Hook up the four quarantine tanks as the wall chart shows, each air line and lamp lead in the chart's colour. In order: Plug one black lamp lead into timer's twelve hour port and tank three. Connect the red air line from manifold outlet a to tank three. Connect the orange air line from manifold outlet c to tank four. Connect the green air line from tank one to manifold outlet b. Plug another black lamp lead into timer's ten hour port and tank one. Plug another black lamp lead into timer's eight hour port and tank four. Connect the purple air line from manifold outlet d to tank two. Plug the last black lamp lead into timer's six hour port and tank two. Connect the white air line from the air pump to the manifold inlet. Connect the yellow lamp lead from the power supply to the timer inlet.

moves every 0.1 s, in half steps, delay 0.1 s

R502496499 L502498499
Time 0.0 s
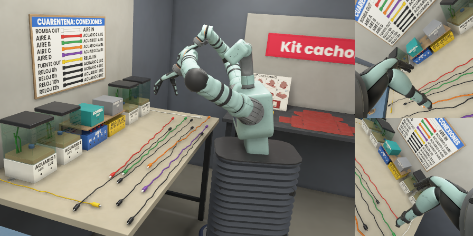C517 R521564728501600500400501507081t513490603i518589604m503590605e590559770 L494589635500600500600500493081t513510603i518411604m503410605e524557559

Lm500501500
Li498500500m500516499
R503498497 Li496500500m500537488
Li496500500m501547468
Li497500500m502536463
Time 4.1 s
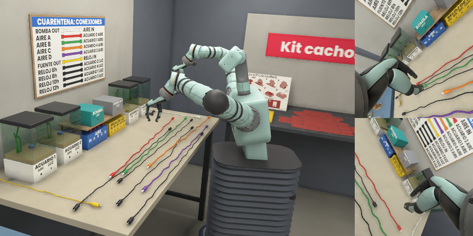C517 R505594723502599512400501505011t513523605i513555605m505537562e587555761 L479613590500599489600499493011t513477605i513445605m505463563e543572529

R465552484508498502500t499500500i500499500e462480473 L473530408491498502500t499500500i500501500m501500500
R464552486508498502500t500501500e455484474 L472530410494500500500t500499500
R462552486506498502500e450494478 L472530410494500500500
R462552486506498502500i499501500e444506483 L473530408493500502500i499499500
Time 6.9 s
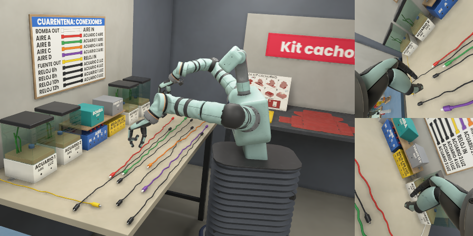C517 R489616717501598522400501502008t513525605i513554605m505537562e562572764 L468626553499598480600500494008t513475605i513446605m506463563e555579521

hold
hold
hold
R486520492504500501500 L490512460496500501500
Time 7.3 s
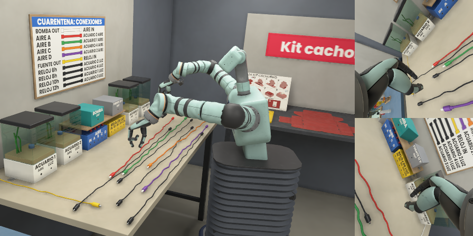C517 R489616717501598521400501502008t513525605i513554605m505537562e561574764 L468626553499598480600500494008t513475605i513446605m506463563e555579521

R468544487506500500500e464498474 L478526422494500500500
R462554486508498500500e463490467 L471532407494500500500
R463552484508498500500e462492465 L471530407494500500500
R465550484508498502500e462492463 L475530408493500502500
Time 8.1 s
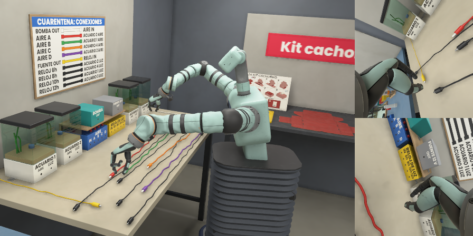C517 R475636712501595531400501501008t513525605i513554605m505537562e547577754 L455640514499596471600499495008t513475605i513446605m506463563e552584521

L498500485
L504494499498500501500
hold
hold
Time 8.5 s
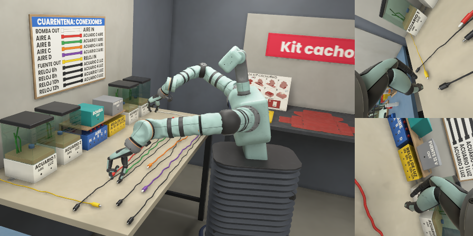C517 R475636712500595531400500500008t513525605i513554605m505537562e547578754 L455640512499595470600500495008t513475605i513446605m506463563e551585521

hold
L499496504
hold
hold
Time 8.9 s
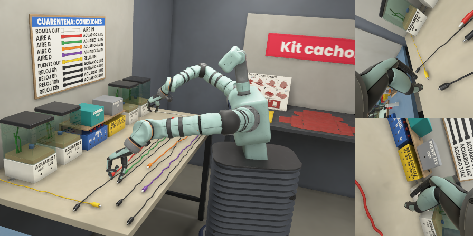C517 R475636712501595531400500500008t513525605i513554605m505537562e547578754 L454640512499595470600500495008t513475605i513446605m506463563e551585521

hold
B498503495
B491511482
B483523465
B477533450
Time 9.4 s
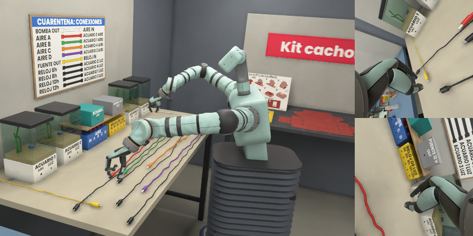C517 R479637715502595531400501504008t513525605i513554605m505537562e557578752 L451640516498595469600499491008t513475605i513446605m506463563e548585519

B473538442
B473538442
B476533449
B482524461
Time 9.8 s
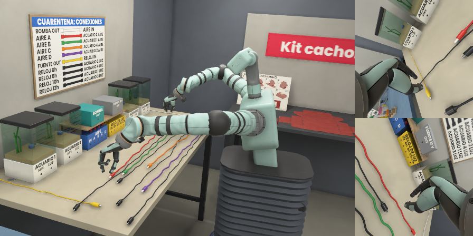C517 R504635717507595531402500521008t513525605i513554605m505537562e585578742 L442640526492595471597500474008t513475605i513446605m506463563e536585514

B490513479
hold
hold
R503498503
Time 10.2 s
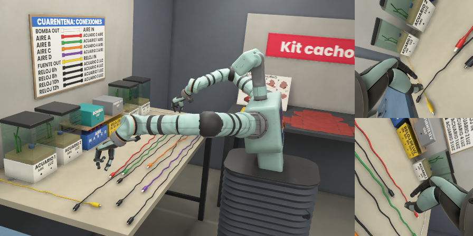C517 R510636718509595530404500526008t513525605i513554605m505537562e591578740 L439641531491595471595499469008t513475605i513446605m506463563e534585514

hold
hold
hold
hold
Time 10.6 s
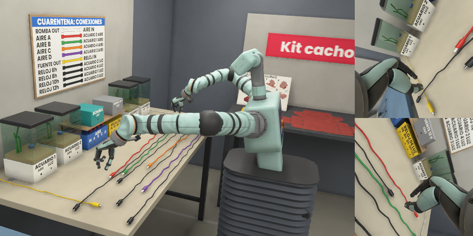C517 R511636718508595530404500526008t513525605i513554605m505537562e591578740 L439640530491595471595500469008t513475605i513446605m506463563e534585513

hold
hold
hold
R504496501
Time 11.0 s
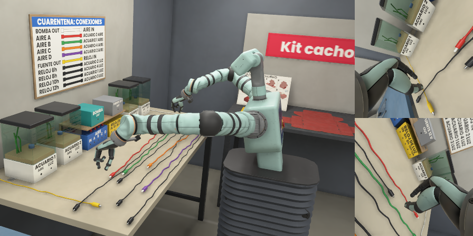C517 R510636718509595530404500526008t513525605i513554605m505537562e591578740 L439640530491595471595500469008t513475605i513446605m506463563e534585514

R508494508500502500500
R513488520502506501500
R522482535502508501500e518482503
R531478548502512499500e528472503
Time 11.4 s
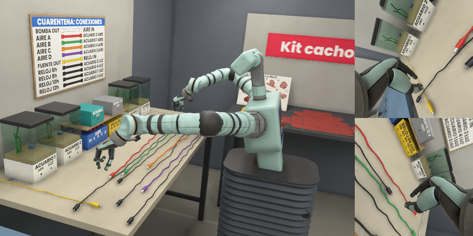C517 R513634722510595531405500530008t513525605i513554605m505537562e594576741 L439640530491595471595500469008t513475605i513446605m506463563e534585514

R540474558502516499500e536472505
R549472565500520500500e549476511
R559472572496524501500e559476512
R569478574492526500500e567478512
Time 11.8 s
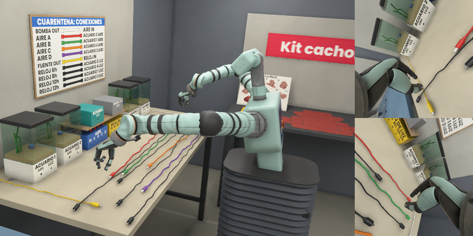C517 R523629736514595528410500544008t513525605i513554605m505537562e606570743 L439641530491595471595500469008t513475605i513446605m506463563e534585514

R578484571485530500500e575488514
R587494563479532501500e580502517
R588510549471530500500e582518520
R583528529462530502500e580532519
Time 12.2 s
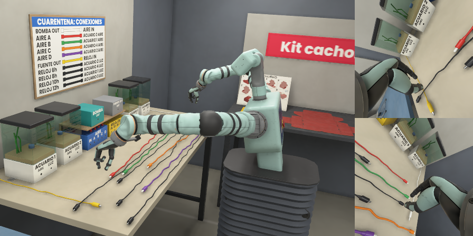C517 R541628749517598509422508562008t513525605i513554605m505537562e625571748 L439640530491595471595500469008t513475605i513446605m506463563e534585514

R572546503453526504500e569552521
R555558471446520502500e553568525
R537562446444512501500e536578522
R510554455457504505500e511590522
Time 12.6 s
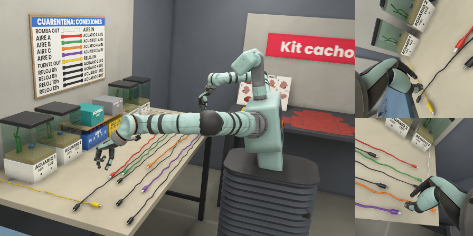C517 R553641743512594469431531566008t513525605i513554605m505537562e638587753 L439640531491595471595500469008t513475605i513446605m506463563e534585514

R485538496484498506500e491580518
R466532520503494505500e466576518
R450530516512490503500e446576515 Le498502501
R436526499516484502500e429570510
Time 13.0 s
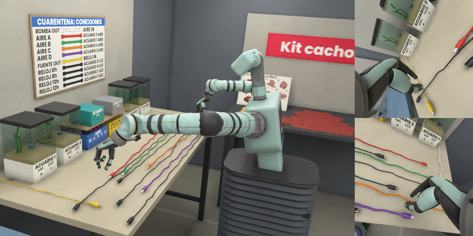C517 R548649743511593464428532562008t513525605i513554605m505537562e636600756 L439640531491595471595500469008t513475605i513446605m506463563e534585514

R426520482518480503500e414558504
R419514470522478502500e403544499
R417504461527476501500e397532491
R417490455529474501500e396516485
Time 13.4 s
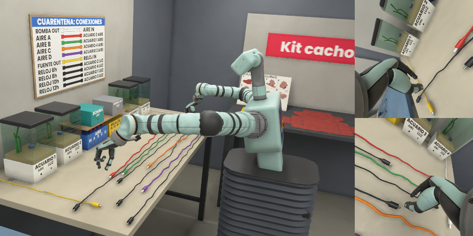C517 R528654738516597483418523552008t513525605i513554605m505537562e612614756 L439640531491595471595500469008t513475605i513446605m506463563e534585514

R420480450530474504500e400500479
R427476447532476504500e403492474
R438470446532476504500e412482472
R447468449530478504500e423476471
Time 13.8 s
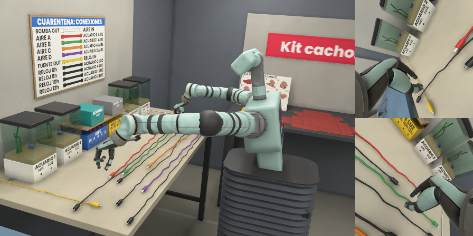C517 R512649728516598509409511539008t513525605i513554605m505537562e591612751 L439640530491595471595500469008t513475605i513446605m506463563e534585513

R455468453528480503500e434474470
R463468459526484503500e444474470
R473472468522488504500e457478476
R480476476515490504500e468482481
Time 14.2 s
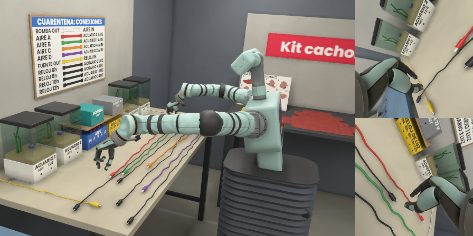C517 R502643719512595530404503529008t513525605i513554605m505537562e579605746 L439641530491595471595500469008t513475605i513446605m506463563e534585514

R486482484512492503500e477486486
R494488490
R501494498502498501500
hold
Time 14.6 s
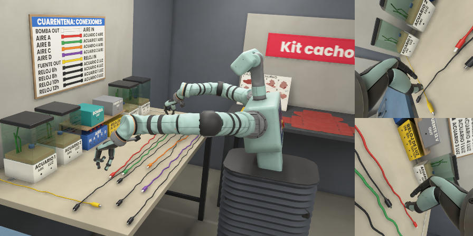C517 R500641717510593536403500525008t513525605i513554605m505537562e576603744 L439640530491595471595500469008t513475605i513446605m506463563e534585513

hold
R504496501
L502496501
R502500501 L500496494
R504504501 L493496486
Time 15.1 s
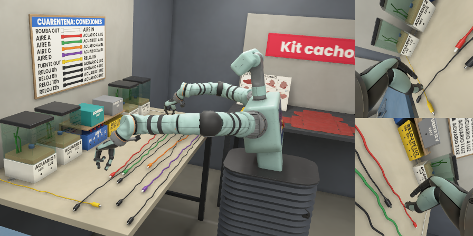C517 R500641717510593536403500525008t513525605i513554605m505537562e576603744 L439640530491595471595500469008t513475605i513446605m506463563e534585514

R504510501 L485498471498500501500
R502514501 L476502458495500503500
R502520501 L469508446
R504524501 L467512439495500503500
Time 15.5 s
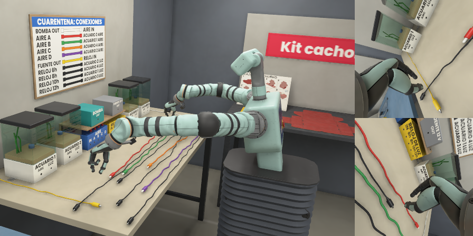C517 R500645717510593536403500525008t513525605i513554605m505537562e576605744 L433642521490595469595500469008t513475605i513446605m506463563e531587516

R504524501 L468518442
R504520499 L472522449495500503500
R504516501 L478524459495500503500
R504514501 L482524466495500503500
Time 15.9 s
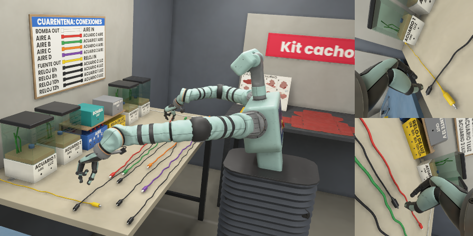C517 R500650717510593536403500525008t513525605i513554605m505537562e577608744 L426647509489594467595500469008t513475605i513446605m506463563e525594520

R504512501 L488520476
R502508501 L492516483
R502504501 L497510489498498501500
L501506496
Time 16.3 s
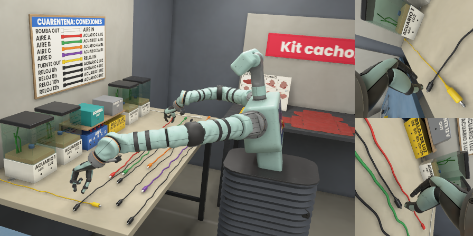C517 R500652717510593536403500525008t513525605i513554605m505537562e577610744 L423652505489593465595500469008t513475605i513446605m506463563e521599524

R504498501 L502500501498500501500
hold
hold
hold
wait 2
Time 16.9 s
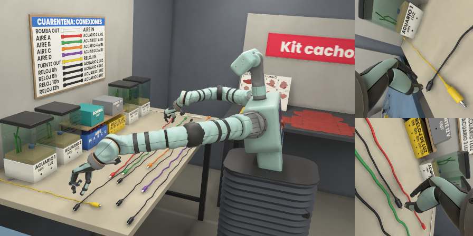C517 R500652717510593536403500525008t513525605i513554605m505537562e577610744 L423653504488593464595500469008t513475605i513446605m506463563e521600524

L506494502
R504498501
L506494502
L506494502
hold
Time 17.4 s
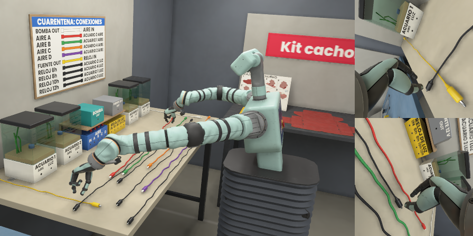C517 R501653717510593536403500525008t513525605i513554605m505537562e577610744 L423652504488593464595500469008t513475605i513446605m506463563e521599523

hold
R502500501504500501500 L504498501498500501500
R502502501506502500500 L504502501493500502500
R502508499511502497500 L505508503487498503500
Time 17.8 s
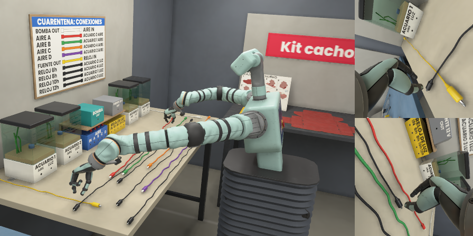C517 R501653717510592538403500526008t513525605i513554605m505537562e576610743 L423653504487592462595500469008t513475605i513446605m506463563e522599523

R501514498518500496500 L503512503482496506500
R501516498519500497500 L503514503482496506500
R501516498520500495500 L503514505482496506500e493492511
R501516498520500495500 L505514505480496505500
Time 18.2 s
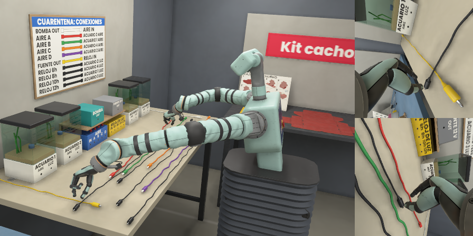C517 R500657717513585551403500526008t513525605i513554605m505537562e572612740 L423657504485585450596500472008t513475605i513446605m506463563e522597523

R501514498518502496500 L503512505482496506500
R502510499516502496500 L503512503484498504500
R502510499515500498500 L503510503486498505500
R502510499513500497500 L505508503486498505500
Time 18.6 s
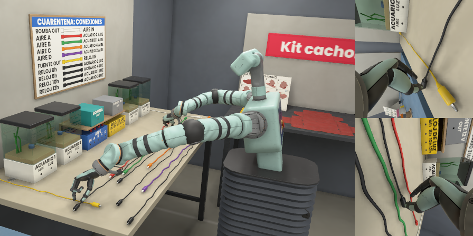C517 R500660717516578561404499526008t513525605i513554605m505537562e568614736 L423660504484578439597500474008t513475605i513446605m506463563e521597524

R504510501511500497500 L505508503489498503500
R502512501507500498500 L503510503493498502500
R502516501504500499500 L504514501496498501500
R502514501 L504514501
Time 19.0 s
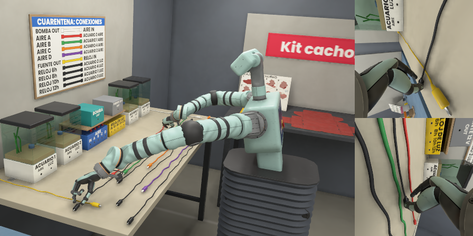C517 R500663717518573566404499526008t513525605i513554605m505537562e567617734 L423663504483574434597500475008t513475605i513446605m506463563e520599525

R502512501t500502500i500498500 L503510503t500498500i500503500m499500500
R504506501t500504499i501496499m500500499 L504504501t500496499i501504499m499500499
R504504501t500502500i500498500m500499500 L504500501t500498500i500502500m499500500
Rt501503499i500497499m500500499 Lt500497499i500503499
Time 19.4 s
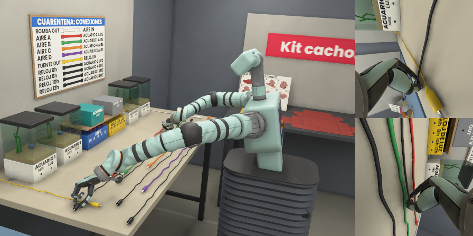C517 R500665717517573566404499526005t512527604i513552605m505537562e567618734 L423665504483574434597500475005t512473604i513448605m505463562e520600525

Rt501500500i500501500m500500501 Lt501494498i501506498m500500498
Lt501493498
Rt501503501i500498501 Li501507498m500500497
L504498501t501495499m500500497
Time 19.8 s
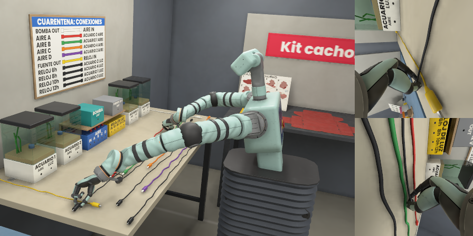C517 R500666717517573566404499526004t511527604i513551605m505536563e567618734 L423666504483574434597500475000t513469603i514452604m505463560e520600526

Rt501505500i500497500 Li501505499
Rt501503500i501494500 Lm500500497
Rt501504499i501496499m500500499 Lt501496499i501506499
Rt501507498i501493498m500500498 Lt500495499i501506498m500500497
